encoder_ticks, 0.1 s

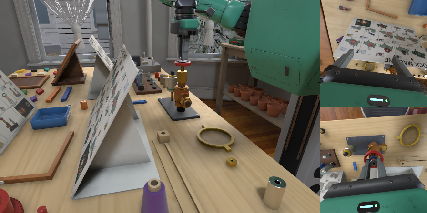R joints 113 41 -98 129 -71 85 76, 382 -128 226, 0 0 -100, -18 98 0, 20. L joints 110 22 -95 76 108 -98 55, 632 92 320, 0 0 -100, 0 -100 0, 110. Torso joints 532. Base. Camera 607 578 344, -18 -90 -40, -98 20 0
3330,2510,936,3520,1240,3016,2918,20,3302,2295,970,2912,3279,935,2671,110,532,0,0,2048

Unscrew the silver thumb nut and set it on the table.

3299,2513,972,3520,1230,3043,2597,0,3302,2295,970,2912,3279,934,2672,110,531,0,0,2048
